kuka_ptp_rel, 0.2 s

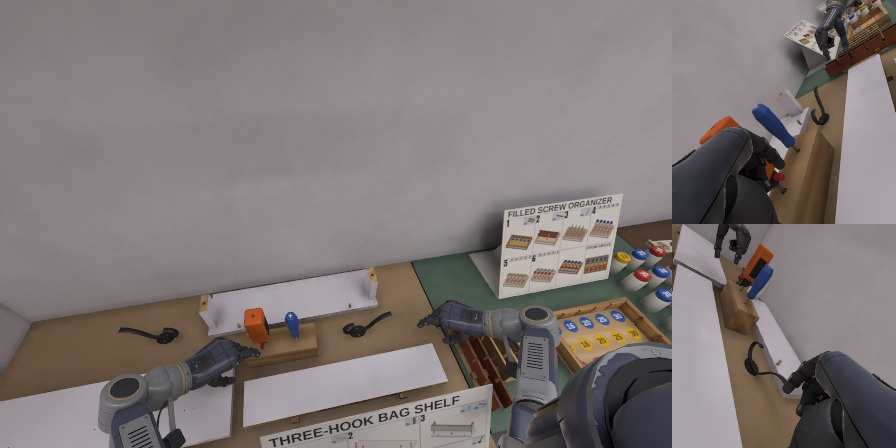R joints 83 17 -41 64 68 -92 -106, 379 -335 970, 20 30 -93, 54 76 36, 41, tips 15 8 124, 15 85 125, 6 43 75, -10 40 66, -21 39 60. L joints 78 -9 -45 88 52 -88 -98, 382 149 993, 18 -32 -93, -46 81 -36, 42, tips 15 -8 125, 15 -85 125, 6 -44 74, -10 -40 66, -21 -39 60. Torso joints 842. Base. Camera 112 -18 1706, 69 -14 -71, -20 -98 0

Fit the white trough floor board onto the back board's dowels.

R: PTP_REL {A1 -2.99, A2 2.46, A3 -0.12, A4 -7.44, A5 1.88, A6 1.68, A7 -5.45}
R: GRIP(41.7)
L: PTP_REL {A1 -0.71, A2 1.65, A3 0.10, A4 -7.98, A5 1.75, A6 4.58, A7 -5.21}
L: GRIP(42.0)
